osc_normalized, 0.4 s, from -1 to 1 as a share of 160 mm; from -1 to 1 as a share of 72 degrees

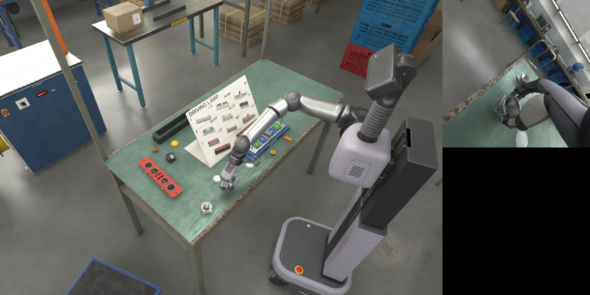R 508 161 848, 0 0 -100, 31 95 0, 38, tips 13 13 104, 21 63 105, 5 65 105, -8 35 47. Base. Camera 267 878 1915, 25 -63 -74, -93 -38 1

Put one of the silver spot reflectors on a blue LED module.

[-0.011, -0.088, 0.409, 0.001, -0.001, -0.054, 0.42, 0.000, 0.000, 0.000, 0.000, 0.000, 0.000, 0.000, 0.000, 0.000, -0.003, 0.006, -0.004, 0.000, 0.000, 0.000]
